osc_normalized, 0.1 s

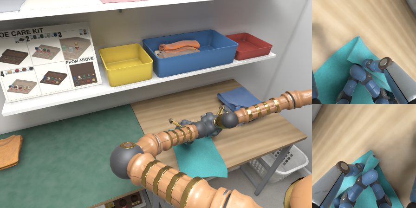R 798 -55 33, 64 4 -76, -76 2 -64, 3, tips 0 -9 177, 139 0 161, 0 14 177, 22 0 138. L 792 90 33, 64 -7 -76, 76 -2 64, 2, tips 0 9 177, 140 0 161, 0 -13 177, 23 0 138. Base. Camera 85 512 920, 72 -27 -64, -35 -94 1

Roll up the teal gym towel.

[0.001, -0.005, -0.003, 0.000, 0.000, 0.000, 1.00, 0.000, 0.000, 0.000, 0.000, 0.000, 0.000, 0.000, 0.000, 0.000, 0.000, 0.000, 0.000, 0.000, 0.000, 0.000, 0.000, 0.000, 0.000, 1.00, 0.000, 0.000, 0.000, 0.000, 0.000, 0.000, 0.000, 0.000, 0.000, 0.000, 0.000, 0.000, 0.000, 0.000, 0.000]
